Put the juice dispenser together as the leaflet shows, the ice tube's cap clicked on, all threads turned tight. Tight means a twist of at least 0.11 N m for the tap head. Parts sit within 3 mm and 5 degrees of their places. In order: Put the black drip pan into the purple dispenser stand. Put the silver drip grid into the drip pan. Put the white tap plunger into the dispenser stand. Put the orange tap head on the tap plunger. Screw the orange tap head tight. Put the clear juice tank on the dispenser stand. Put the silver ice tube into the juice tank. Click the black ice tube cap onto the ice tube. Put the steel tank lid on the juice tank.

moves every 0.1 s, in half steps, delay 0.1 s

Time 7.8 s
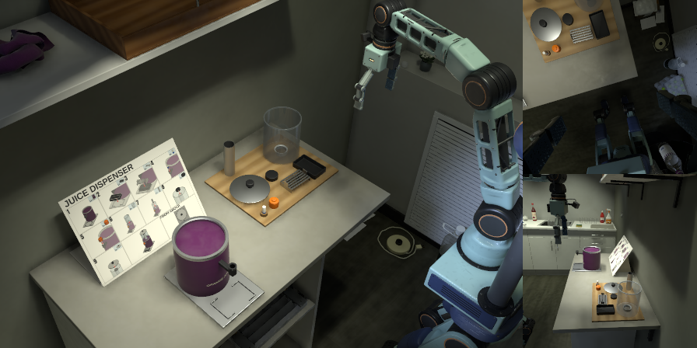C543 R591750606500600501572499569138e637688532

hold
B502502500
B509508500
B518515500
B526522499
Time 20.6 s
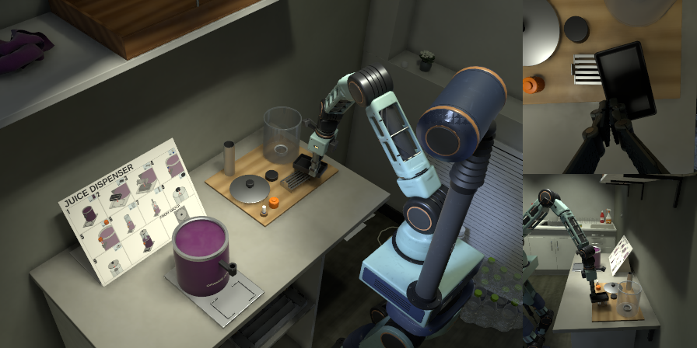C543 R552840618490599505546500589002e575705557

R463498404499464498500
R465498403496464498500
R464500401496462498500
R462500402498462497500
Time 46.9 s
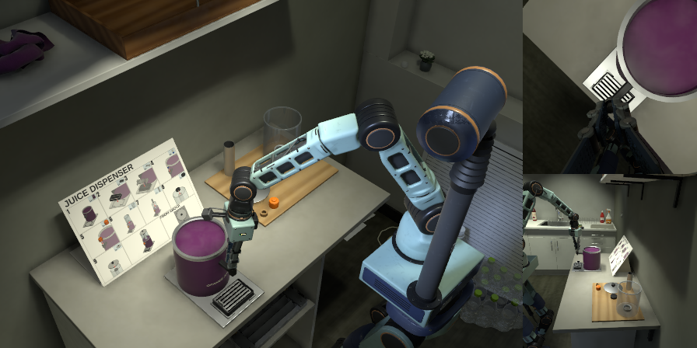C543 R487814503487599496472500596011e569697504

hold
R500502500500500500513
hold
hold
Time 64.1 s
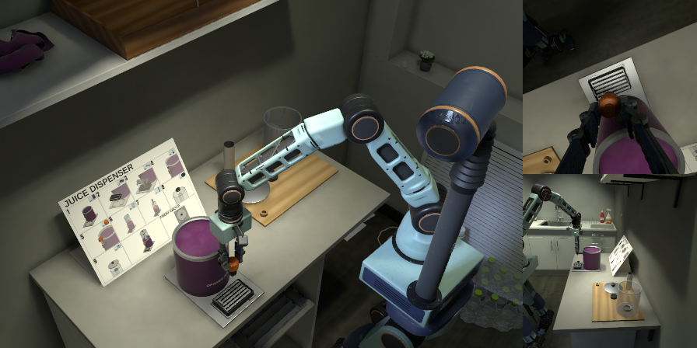C543 R487814503500600502411501454033e562700514

R499500498501608502500
R499500498499610503500e505498468
R497500499499608503500
R496500498499608503500
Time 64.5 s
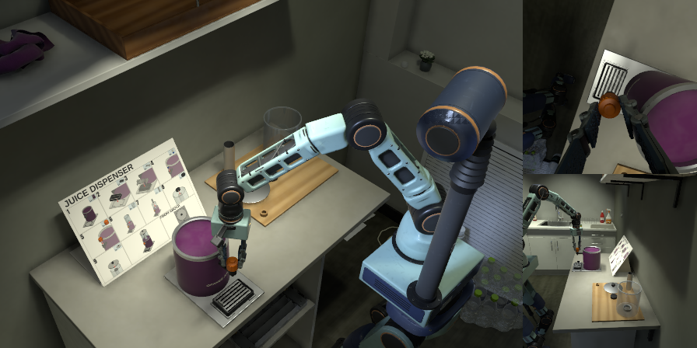C543 R487814503500600501406500534033e563700508

R496500498499608503500
R496500498501610502500
R494500499501608502500
R494500499502608503500e503502466
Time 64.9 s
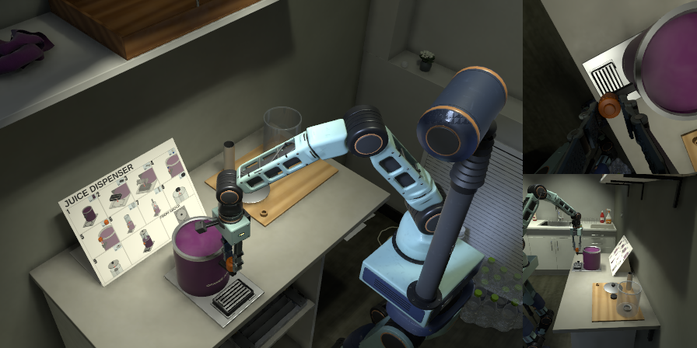C543 R487814503501600501460499592033e563701503

R494500499501608504500
R494500499502608503500
R494500502502610503500
R494500502502610503500e503508466
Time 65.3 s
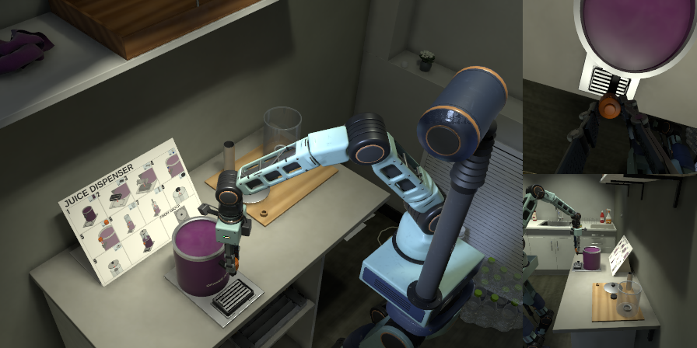C543 R487814503501600501540499592033e563702496

R494500502502608503500
R494500502501608502500
R495500503501610502500
R495500503502608503500e502510464
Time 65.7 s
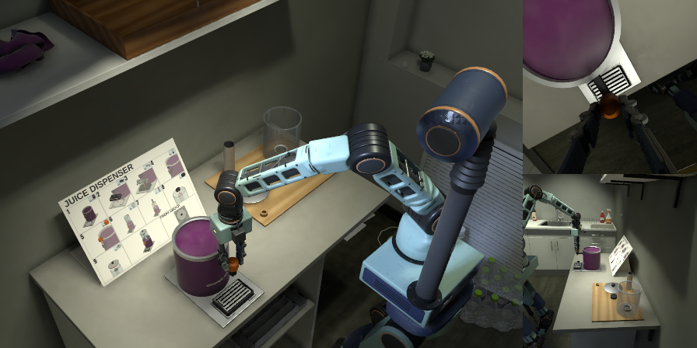C543 R487814503501600501594499533032e564704490

R495500503502608503500
R495500503502608503500
R495500503501608502500
R497500502501602502500e501516466
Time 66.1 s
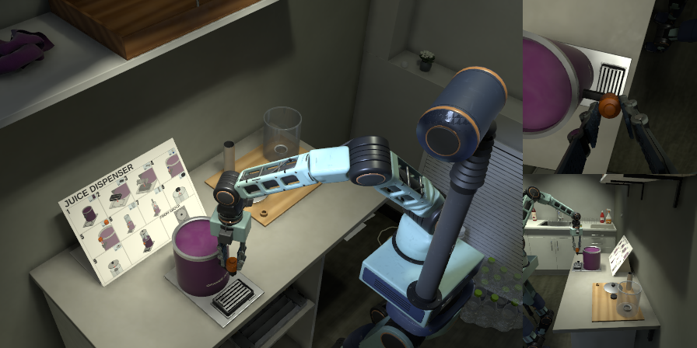C543 R487814503501600501593500464032e564706484

R497500502502564503500
R497498502502522503500
R497498502501504502500
hold
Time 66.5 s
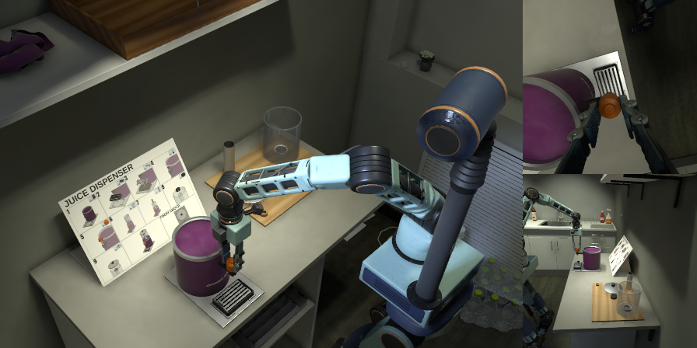C543 R487814503501600501572500431032e564708480

hold
R497498502501498502514
hold
hold
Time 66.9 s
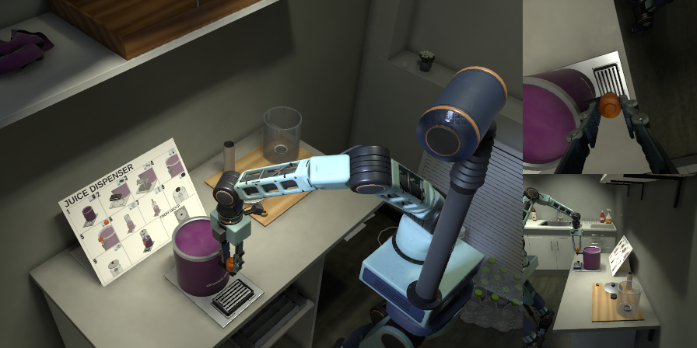C543 R487814503500600502572501431038e564708480

hold
R500502500500492500500
R500502500500454500500
R501500502500414500500
